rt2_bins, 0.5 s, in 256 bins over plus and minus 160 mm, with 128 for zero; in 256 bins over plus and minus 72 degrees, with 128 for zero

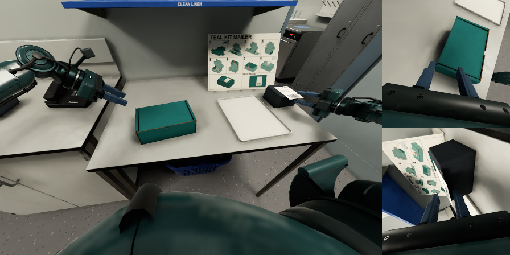R 456 -657 84, 93 30 -23, -24 2 -97, 30. L 568 105 149, 12 -69 -71, -99 -17 0, 45. Base. Head -17 46. Camera 106 -23 415, 66 -20 -72, -29 -96 0

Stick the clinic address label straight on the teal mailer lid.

0 130 128 128 128 128 128 186 128 128 128 128 128 128 189 128 128 128 128 128
